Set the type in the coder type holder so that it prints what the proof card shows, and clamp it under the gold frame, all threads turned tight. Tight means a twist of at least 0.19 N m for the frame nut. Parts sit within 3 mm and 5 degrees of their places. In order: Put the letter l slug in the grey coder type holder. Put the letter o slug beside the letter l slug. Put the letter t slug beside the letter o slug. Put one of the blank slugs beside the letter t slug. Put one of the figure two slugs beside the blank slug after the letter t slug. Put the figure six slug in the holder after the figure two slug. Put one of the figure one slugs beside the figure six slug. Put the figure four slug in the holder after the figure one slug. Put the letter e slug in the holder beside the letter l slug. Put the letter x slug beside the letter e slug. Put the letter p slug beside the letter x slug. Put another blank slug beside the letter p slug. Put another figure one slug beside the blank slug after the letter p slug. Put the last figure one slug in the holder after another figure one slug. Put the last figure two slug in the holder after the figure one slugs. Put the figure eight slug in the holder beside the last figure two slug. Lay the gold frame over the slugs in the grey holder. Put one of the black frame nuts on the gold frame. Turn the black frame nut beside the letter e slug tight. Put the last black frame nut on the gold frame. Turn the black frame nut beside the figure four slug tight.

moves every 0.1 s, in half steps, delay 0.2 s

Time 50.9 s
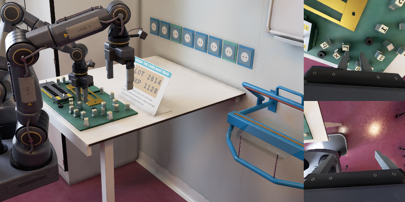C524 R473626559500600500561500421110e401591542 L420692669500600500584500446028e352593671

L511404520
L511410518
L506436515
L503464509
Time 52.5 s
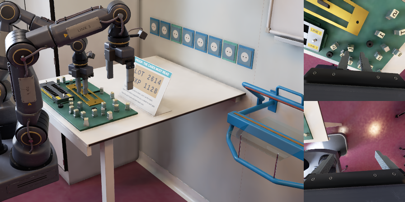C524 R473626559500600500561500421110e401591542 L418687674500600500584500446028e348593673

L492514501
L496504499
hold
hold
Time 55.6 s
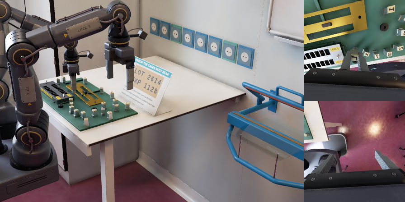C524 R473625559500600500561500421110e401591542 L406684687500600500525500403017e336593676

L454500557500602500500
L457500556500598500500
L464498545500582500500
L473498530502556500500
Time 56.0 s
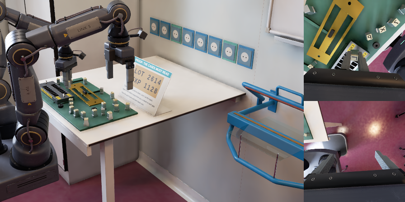C524 R473625559500600500561500421110e401591542 L397684699500600500454500411017e329593677

L486504514502530500500
L493514505
L498532500
L498544500
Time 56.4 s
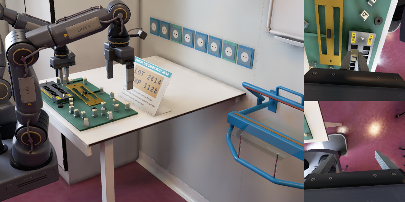C524 R473625559500600500561500421110e401591542 L392684706500600500420500439017e327593678

L498542498
L498528500
L498514500
hold
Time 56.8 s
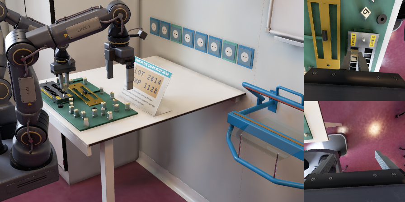C524 R473625559500600500561500421110e401591542 L392692706500600500420500440017e329594680

hold
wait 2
L498502498
L498504498
L498508500
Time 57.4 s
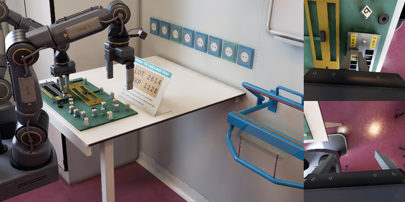C524 R473625559500600500561500421110e401591542 L392694706500600500420500439017e330594680

L498510500
L498512500
L498512500
L498510500
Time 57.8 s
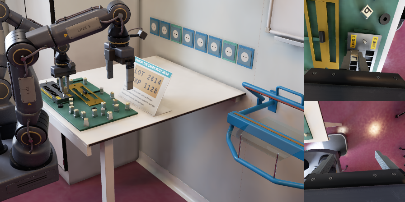C524 R473625559500600500561500421110e401591542 L392695706500600500420500439017e331594681

hold
hold
hold
L498500500500500500511
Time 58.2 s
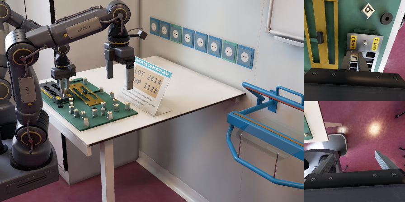C524 R473625559500600500561500421110e401591542 L392698706500600500420500439017e332595682

hold
hold
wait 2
L498498498
hold
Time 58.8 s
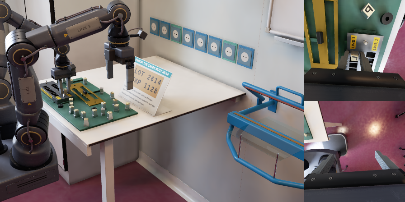C524 R473625559500600500561500421110e401591542 L392698706500600500420500439028e332595682

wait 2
L498476500
L498454502
L501448506500496498500
L505458517500488500500
L512476538500474500500
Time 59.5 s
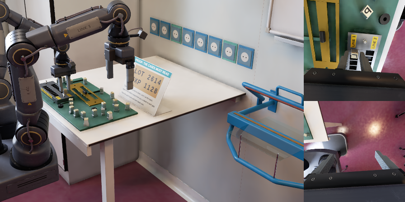C524 R473625559500600500561500421110e401591542 L392693706500600500420500439028e330594680

L521492560500460500500
L529500584500444500500
L536500603500432500500
L539500612500424500500
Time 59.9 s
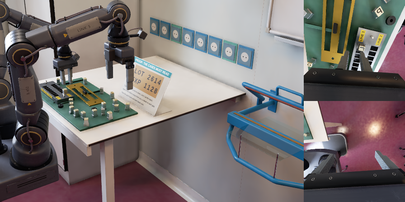C524 R473625559500600500561500421110e401591542 L395688716500600500436500423028e335596683

L538502614500424500500
L536508605502430500500
L531516596502436498500
L525520571502450498500
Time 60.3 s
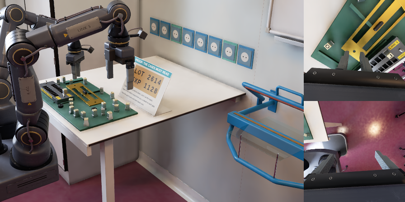C524 R473625559500600500561500421110e401591542 L404688739500600499484499401028e349603693

L516520549500466498500
L508514524500482500500
hold
hold
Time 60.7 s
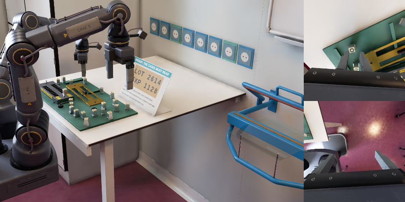C524 R473625559500600500561500421110e401591542 L408692753500600499516499401028e357610699

hold
L498498500
hold
L498500500500492498500
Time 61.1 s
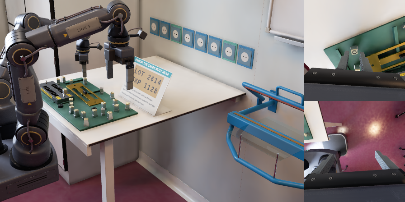C524 R473625559500600500561500421110e401591542 L409693753500600500517500401028e357610699

L498502498502478498500e509496491
L498502498502468500500
L498502498500464500500
L498512500500470500500
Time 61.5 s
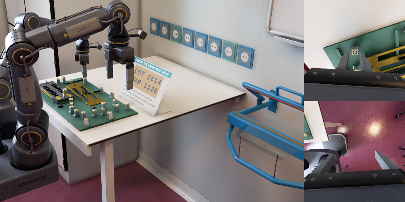C524 R473625559500600500561500421110e401591542 L409693753500600500527500404028e358610698

L498530500
L498538500
L498530500
L498518498
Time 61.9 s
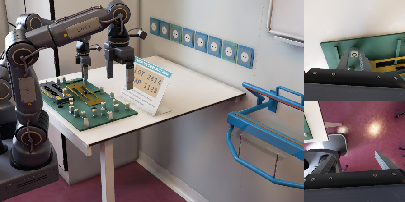C524 R473625559500600500561500421110e401591542 L409698753500600500543500409028e360611698

hold
L498500500
hold
L498498500500500500482
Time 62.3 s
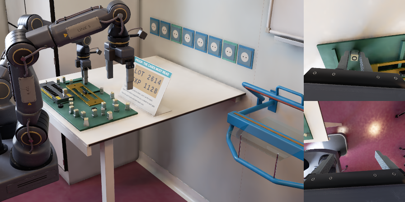C524 R473625559500600500561500421110e401591542 L409701753500600500542500409028e361611699

hold
hold
hold
hold
hold
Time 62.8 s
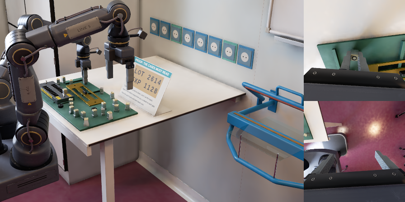C524 R473625559500600500561500421110e401591542 L409701753500600500542500409017e361611699

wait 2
L498476498
L498450498
L495420493500506500500
L490410484500514500500
L483436467500530500500
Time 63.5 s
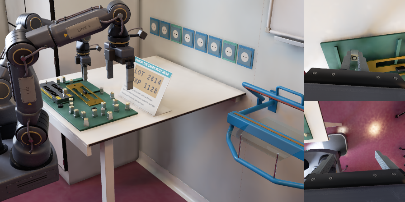C524 R473625559500600500561500421110e401591542 L409694753500600500542500409017e360610698

L474478447498546500500
L465498426498566500500
L457498412500580500500
L453498401500588500500
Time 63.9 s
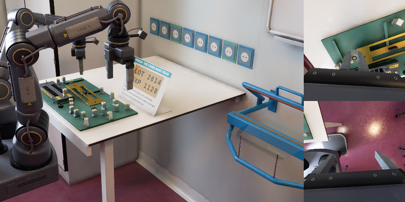C524 R473625559500600500561500421110e401591542 L405684745500600500518500402017e352604693

L455498404500586500500
L458498410500582500500
L461498417500576502500
L466498432498560502500
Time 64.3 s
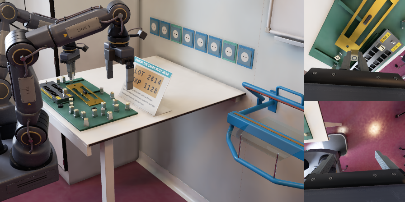C524 R473625559500600500561500421110e401591542 L395684723501600501451501413017e334595682

L474500449498544500500
L483500467498530500500
L489500480500520500500
L494504489500512500500
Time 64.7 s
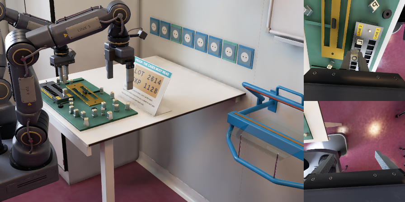C524 R473625559500600500561500421110e401591542 L389684712500600500424500435017e326593678

L495512493
L497530495
L498544500
L498542500
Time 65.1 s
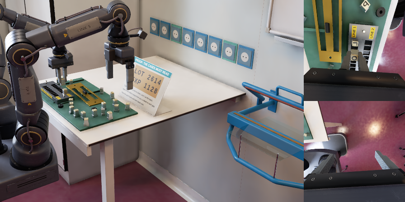C524 R473625559500600500561500421110e401591542 L389687710500600500420500440017e326593678

L498528500
L498514500
hold
hold
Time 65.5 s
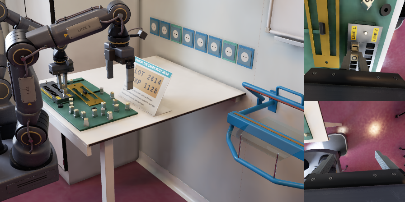C524 R473625559500600500561500421110e401591542 L389694710500600500420500440017e329594680

hold
L498498498
L498500498
L500504498
L500508498
L498510500
L496510499
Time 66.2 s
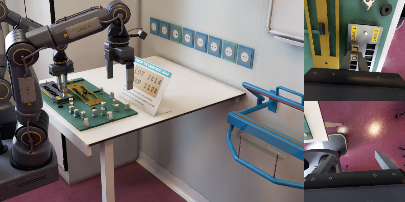C524 R473625559500600500561500421110e401591542 L389695710500600500420500440017e330594680

L498512500
L498510500
hold
L498502498
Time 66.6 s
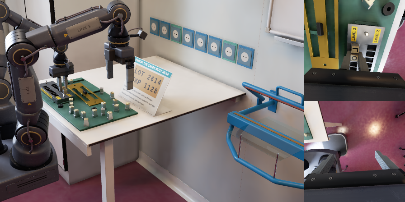C524 R473625559500600500561500421110e401591542 L389697710500600500420500440017e331594681

L498500498
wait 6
L498500498500500500511
hold
hold
hold
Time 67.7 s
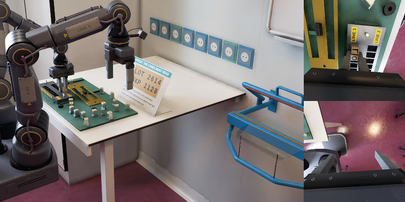C524 R473625559500600500561500421110e401591542 L389698710500600500420500439017e331595681

hold
hold
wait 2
L498476500
L500454500
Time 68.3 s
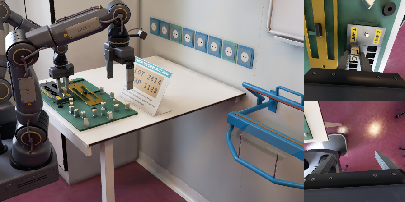C524 R473625559500600500561500421110e401591542 L389698710500600500420500440028e331595681

L505448495500494500500
L516458488500484500500
L536474477500464500500
L556490467500444500500
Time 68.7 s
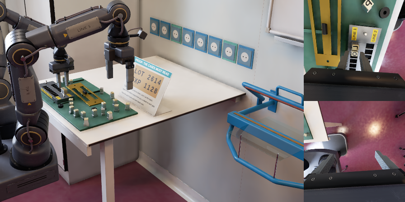C524 R473625559500600500561500421110e401591542 L390689709500600500424500435028e328594679

L579500450500422500500
L597500441500406500500
L606500436500396500500
L608500434500392500500
